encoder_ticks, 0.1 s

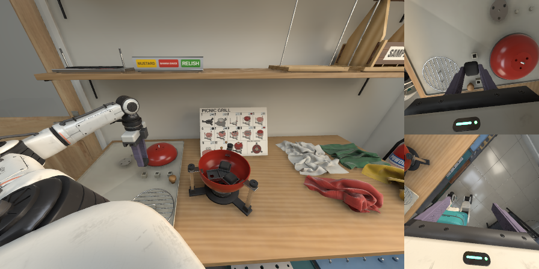R joints 153 36 -112 100 -39 100 -120, 336 -161 1258, 0 0 -100, 0 -100 0, 128. L joints 109 115 -97 104 84 -102 131, 226 609 979, 0 1 -100, 62 79 0, 42. Torso joints 394. Base. Head 50 30. Camera 128 69 1388, 56 66 -50, 77 -64 0
3785,2454,779,3190,1605,3189,678,128,3283,3358,945,3231,3007,891,3533,42,394,0,0,2048,2617,2388

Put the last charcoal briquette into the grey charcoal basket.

3785,2454,779,3191,1605,3189,677,128,3280,3304,962,3279,3044,877,3523,37,394,0,0,2048,2617,2388
